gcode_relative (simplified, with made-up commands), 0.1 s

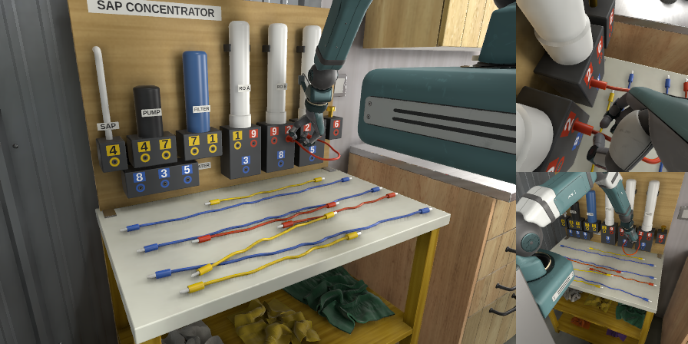R 711 -155 152, 52 47 -71, -8 -81 -59, 4, tips 18 33 106, 18 61 107, 6 43 72. Camera -136 478 404, 82 -48 -32, -51 -86 1

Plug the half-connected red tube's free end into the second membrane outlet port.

G91 G1 X-8.5 Y-3.3 Z8.7 A-0.8 B0.1 C0.9 S8.4
